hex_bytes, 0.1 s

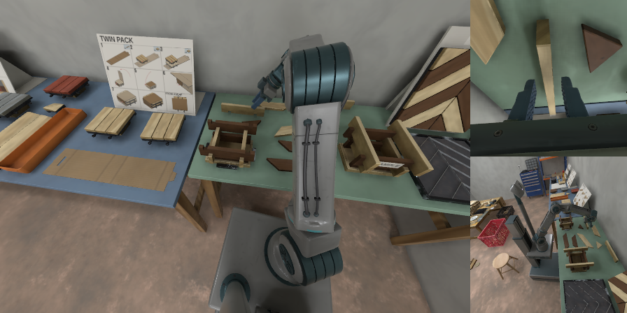R 89 454 600, -50 86 9, -17 0 -99, 32. Base. Camera 1320, 0 83 56, 100 0 0

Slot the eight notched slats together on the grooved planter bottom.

7EE7FF885800800800B67800800800
